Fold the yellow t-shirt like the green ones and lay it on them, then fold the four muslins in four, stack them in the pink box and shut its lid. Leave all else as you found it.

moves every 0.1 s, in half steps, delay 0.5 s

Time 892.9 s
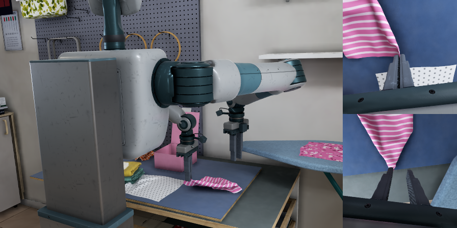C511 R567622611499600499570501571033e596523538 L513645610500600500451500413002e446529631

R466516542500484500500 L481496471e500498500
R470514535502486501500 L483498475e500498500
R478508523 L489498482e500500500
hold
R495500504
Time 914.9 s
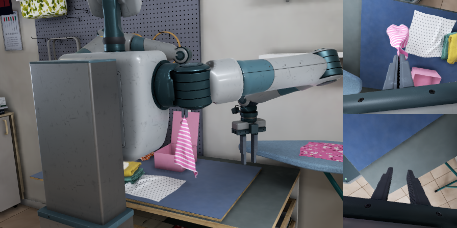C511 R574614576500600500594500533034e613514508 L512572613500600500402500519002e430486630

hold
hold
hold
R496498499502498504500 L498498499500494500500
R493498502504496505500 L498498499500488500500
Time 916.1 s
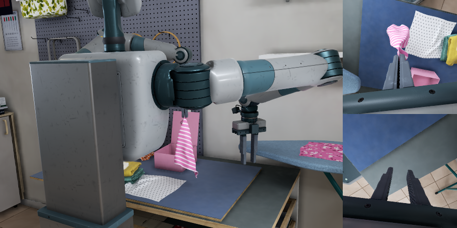C511 R573614576498600502594501534034e614515506 L512572613500600499401500514002e430485630

R484498508512492514497 L498498499500468500500
R482498507512492514500 L497498498500466500500
R481498509514490515500 L496498499500464500500
R480498507514490515500 L497498498500464500500
R481498509514490515500 L497498500500462500500
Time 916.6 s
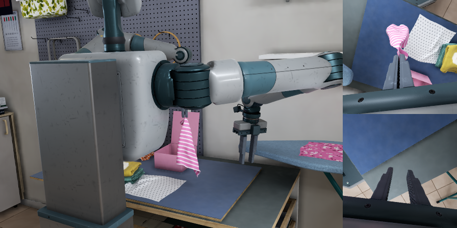C511 R571614577491599507592506539034e615517502 L512572613500600499400500496002e430485630

R480498510514490515500 L498498499500462500500e506490495
R478498509515490516497 L498498499500460500500
R477498511515490516500 L498498499500460500500
R478498509515490516500 L496498499500458500500
R477498511515490516500 L496498499500458500500
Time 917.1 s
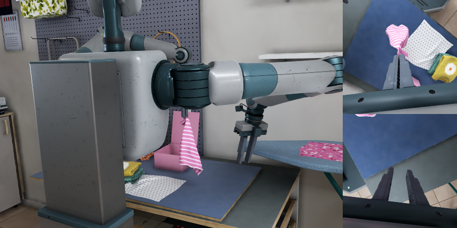C511 R568614579481597514589511545031e616520497 L512572613500600500403500474002e430483629

R477496511516490519500 L496498499500458500500
R477496511516490519500 L497498498500458500500
R477498511516488519497 L498498499500456500500e509488492
R476496512517488517500e500524490 L498498499500456500500
R474498511517488517500 L497498500502454501500
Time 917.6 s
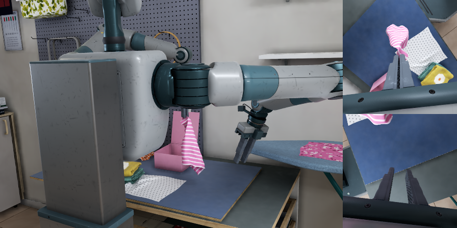C511 R565614581469593522584516552028e617524493 L512572613500600500413500450002e431481628

R476496512517490517500 L496498499500454500500
R474498511517490517500 L496498499500454500500
R474498511517490517500 L496498499500456500500
R473498513520490517500 L496498499500456500500
R475498514521492515500 L498498499500456500500
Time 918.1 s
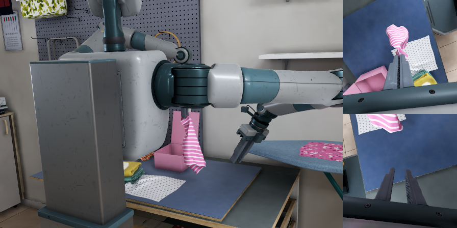C511 R561614583456586528577520560025e618529489 L512572613500600500431500427002e431478627

R475496514521492515500 L498500499500454500500e509488492
R475496514522494514500 L498500499500454500500
R475498514522494514500 L496498499500456500500
R475498514522494514500 L496498499500456500500
R474500511522494514500 L496498499501456498500
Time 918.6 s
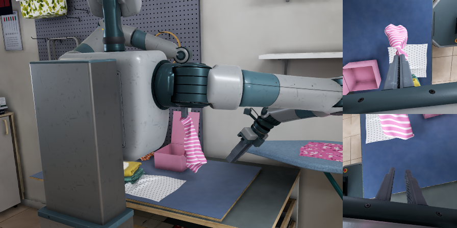C511 R556614586444576533570522568025e618535486 L512572613500600500456500410002e432476626

R473500513521494515500 L497498500500456500500
R473500513521494515500 L498498499500458500500
R475498514521494515500 L498498499500458500500e509488492
R476498512521494513500 L498498499500460500500
R474498511521494513500 L496498499500460500500
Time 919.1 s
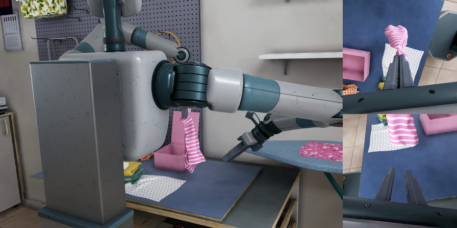C511 R552614589436565541565518574025e617542483 L512572613500600500485500401002e433473624

R474500511521496513500 L496498499500462500500
R474500511519496511500 L496498499501462498500
R477500511519496511500e483544503 L497498498500462500500
R477500511516496512500 L497498498500464500500
R478500509516496512500 L498498499500466500500
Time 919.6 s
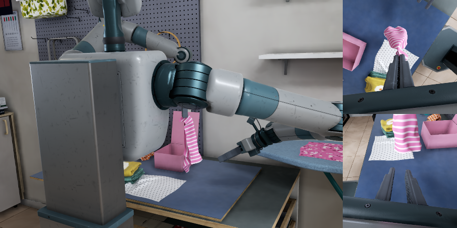C511 R547614591428552545560514579025e614552482 L512572613500600500513500401002e434471623

R478500509516496512500 L497498500500466500500
R481500509517496510500 L497498500501468498500e509490492
R480500510516496509500 L497498500500470500500
R481500509516496509500 L497498498500472500500
R481500509513496509500e474550505 L497498498500472500500
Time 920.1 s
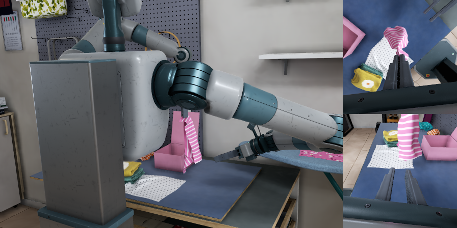C511 R543615593423540549556509582025e612560481 L512572613500600500538500407002e434469621

R482500507513496509500e472550504 L498498499500474500500
R482500507511496508500e472550504 L498498499501476498500
R486498505510498507500e473544503 L497498500500480500500
R488498503 L496498499500486500500
hold
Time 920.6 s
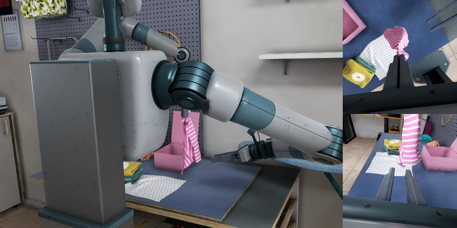C511 R540615595419530550554504584025e608569481 L512572613500600500555500416002e435467620

hold
hold
hold
hold
hold
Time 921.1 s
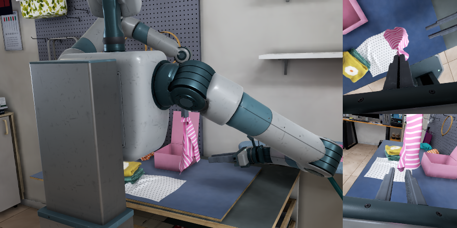C511 R537615597416521550551501586025e603577481 L512572613500600500568500427002e436465619

hold
hold
hold
hold
hold
R484492495503508500497
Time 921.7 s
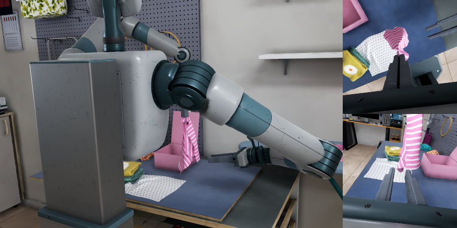C511 R537615597416521550552501586025e603578481 L512572613499600500569500428002e436465619

R469486492503516500500
R450482493503526500500
R441480496503534502500
R434482509503538502500
R432486522505540504500
R434490536503536502497
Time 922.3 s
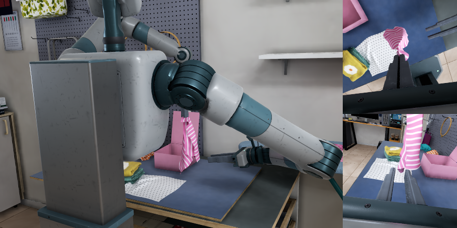C511 R536615596417521552553500585022e603578481 L512572613499600500569500428002e436465619

R435496544503528502500
R443500550
R451506553
R466506539500504500500
hold
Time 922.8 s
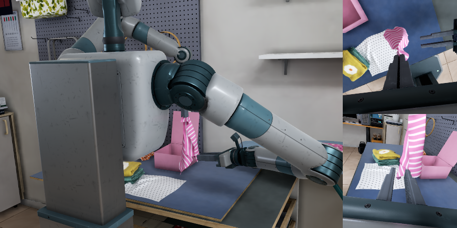C511 R525612598430519569570499571022e602580474 L512572613499600500569500428002e436465619

hold
R496498502
hold
hold
R495498504
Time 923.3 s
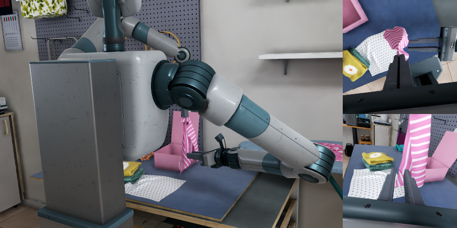C511 R515613607437517576577499564019e600582483 L512572613499600500569500428002e436465619

R492500507
R487500511
R486500512
R485500514
R484500515
R487500515
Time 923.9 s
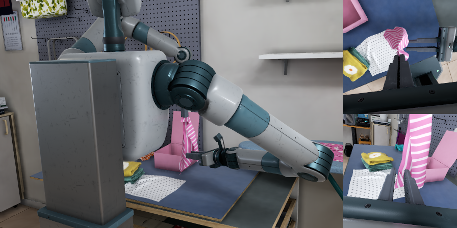C511 R515613608438517576577500563019e599582485 L512572613499600500569500428002e436465619

R488500513
R491500508500500500500
hold
hold
hold
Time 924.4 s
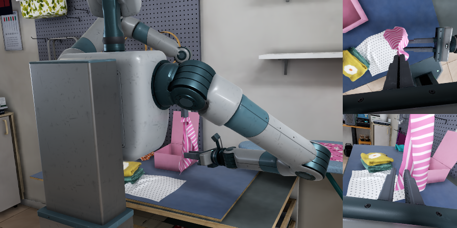C511 R512614610438517576577500563019e599582489 L512572613499600500569500428002e436465619

hold
hold
R498498499500500500494
hold
hold
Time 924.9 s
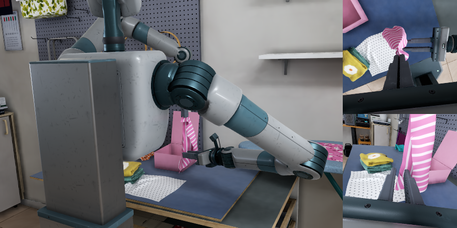C511 R511614612438517576577500563019e598582491 L512572613499600500569500428002e436465619

hold
R497498500500500500487
hold
hold
hold
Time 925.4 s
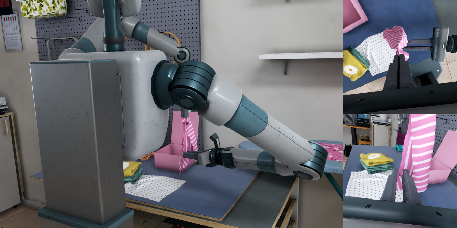C511 R511614612438517576577500563013e598582491 L512572613499600500569500428002e436465619

hold
hold
hold
hold
hold
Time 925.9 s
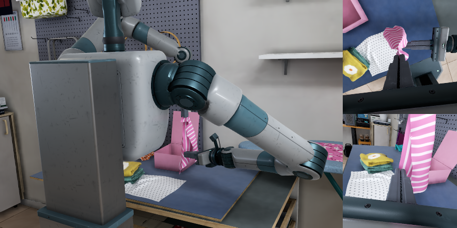C511 R511614612438517576577500563001e598582491 L512572613499600500569500428002e436465619

hold
hold
hold
hold
hold
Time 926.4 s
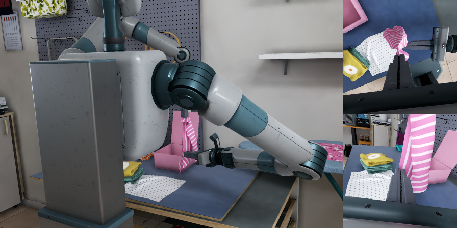C511 R511614612438517576577500563001e598582491 L512572613499600500569500428002e436465619

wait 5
Re494510495
hold
R497498498e489518492
Re486524489
Re480532483
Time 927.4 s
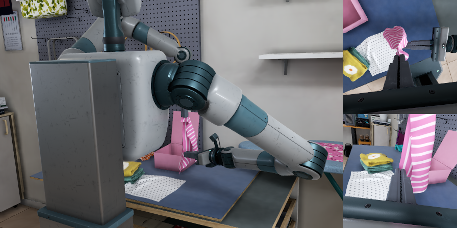C511 R511614612438517576577500563001e598582491 L512572613499600500569500428002e436465619

R499498494498500499500e478534479 L498498499501496498500
R507496490495502496500e483526475 L499500502501492498500
R513496485492504494500e487522471 L499502502501486498500
R520496483489508492500e488522466 L500502503500484500500
R524496481486510489500e486524462 L500502503500480500500e501516508
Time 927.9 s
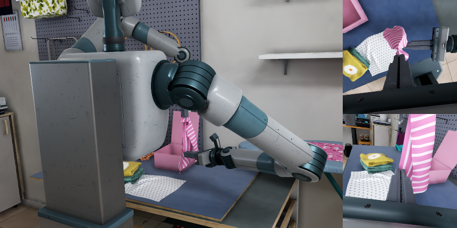C511 R511614612437517576577500564001e597584490 L512572613499600500569500428002e436465619

R528496479484510488500e486522462 L499504504500478500500
R531496475482510487500 L499504504500476500500e498522516
R531496475482512487500 L498504506501474498500
R526494475481512486500 L500504507501474498500
R523492475481512486500 L501506506500472500500
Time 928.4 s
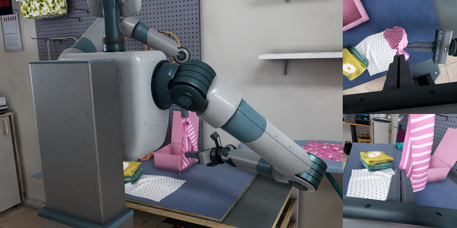C511 R513614610439521576578500563001e594589484 L512572614500600500573500432002e436465618

R519492474479512485500 L501506506500470500500
R513490475478514486500 L501506506500468500500e504516508
R508490476478518489500 L500506507501468498500e499522512
R503488475478520489500 L500506507501468498500
R501486476477522491500 L498506509501466498500
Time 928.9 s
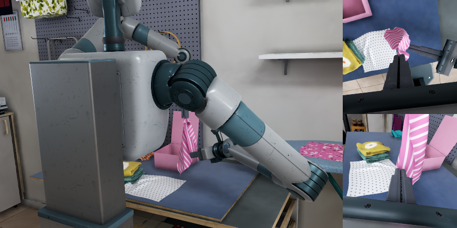C511 R518613606446535577582501557001e591593477 L512573615500600500583500444002e436467620

R499484472477524491500 L501506508500466500500
R497482470477524491500 L501506508500464500500
R497482468477524491500 L502506507500464500500
R494480468477524491500 L501506508500464500500e504516508
R492480467477526491500 L501506508501462498500
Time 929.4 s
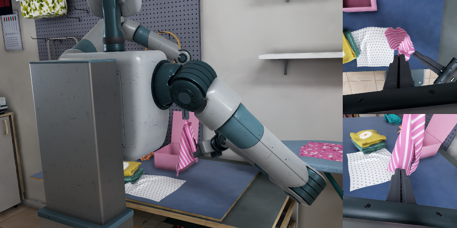C511 R521612601457550575587501549001e589595477 L513575616500600500593500462002e436469621

R490478466477526491500 L501508508501462498500e502520511
R489478467476526492500e475502581 L501508508501462498500e505514506
R489478467476526492500e479494589 L501508508500462500500e509510502
R487478471476528495500e473494594 L501506508500462500500e509510502
R480478473477528498500 L501506508500462500500e504518508
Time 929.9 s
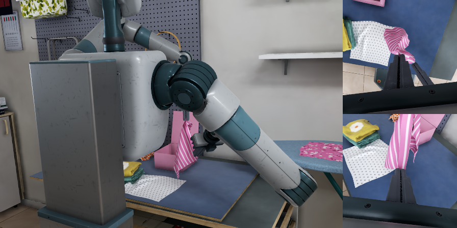C511 R521609595472563572594502535001e585599483 L513576618500600500599500485002e437470621

R473476475477530498500e454496603 L501506508500462500500e502522511
R467476478476530499500e457484612 L501506508501462498500
R463476480476528499500e472460619 L502506511503462500500
R462474484477528501500e502418628 L503506510503464500500
R461474489478528499500e529376636 L503506510502464501500e509510502
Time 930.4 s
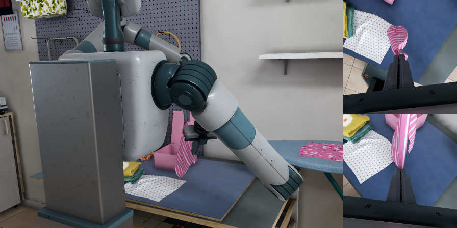C511 R519605590488575565598501518001e580599498 L514578620500600500599500510002e438472622

R464474491478528499500e535350635 L503506510500464500500e503522510
R466474495478528499500e525348625 L501506508500464500500e499528514
R471474499479528502500e509364606 L501506508501466498500
R472472501480528503500e495384591 L501504508501466498500
R472470504482526504500e485406574 L502504507503468500500
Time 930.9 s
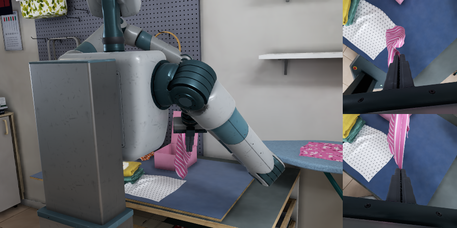C511 R513600586499584555600502498001e574595519 L515580621500600500594500535002e439474623

R472470507484526505500e478420563 L504504505502468501500
R471470509484524505500e477430555 L504504505500470500500
R472470511485524507500e480434547 L502506504500470500500
R472470511485522507500e481430543 L501506506500472500500
R471472513488522506500e483426540 L500504503500474500500
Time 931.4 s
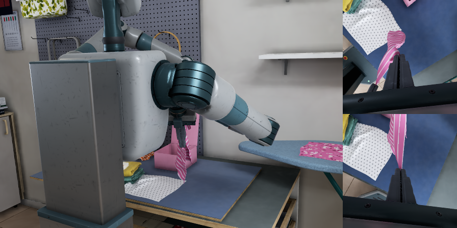C511 R507596586509590543598500480001e577568542 L515582624500600500583500556002e438476624

R472472511488520506500e484428535 L500504503500476500500
R474474511489518504500e483440530 L500504503501476498500
R474474511489518504500e480448527 L502504504501478498500
R477476511492516504500e481454523 L502502504500480500500
R480480507495512504500e488464516 L502502501500484500500
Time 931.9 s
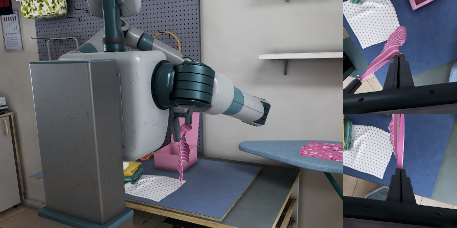C511 R502590588512594531593501464001e572554554 L516583625500600500570500572002e440476623

R488486503496508502500e493474510
hold
hold
hold
hold
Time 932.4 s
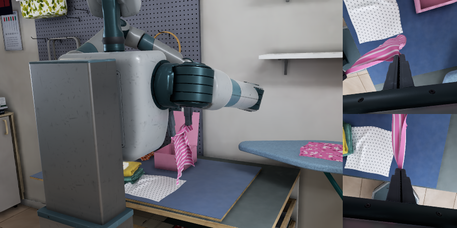C511 R497585590513597523588500452001e568542560 L516584626500600500558500582002e441476623

hold
hold
R500500497 L502498497
R502500497
hold
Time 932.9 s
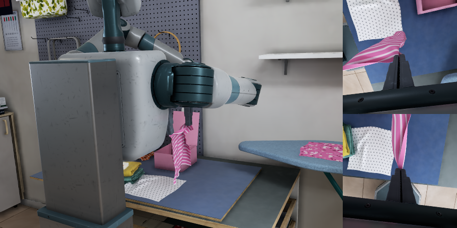C511 R495584591513597520586500449001e567538562 L516584626500600500554500584002e441476623

hold
R500498497
hold
hold
hold
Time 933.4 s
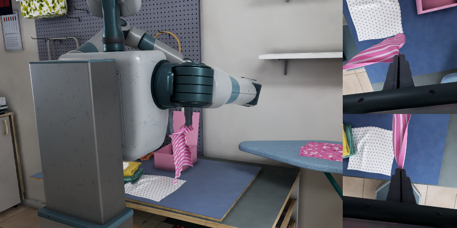C511 R495584591512597520586500449001e567539562 L516584626500600500554500584002e442476623

hold
hold
hold
hold
hold
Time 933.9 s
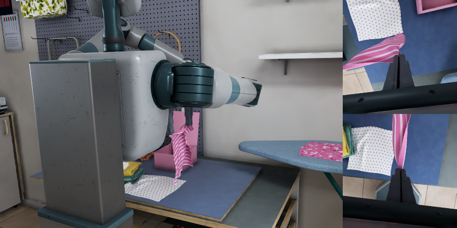C511 R496584591512597520586500449001e567539562 L517584626500600500554500584002e442476623

hold
hold
hold
hold
hold
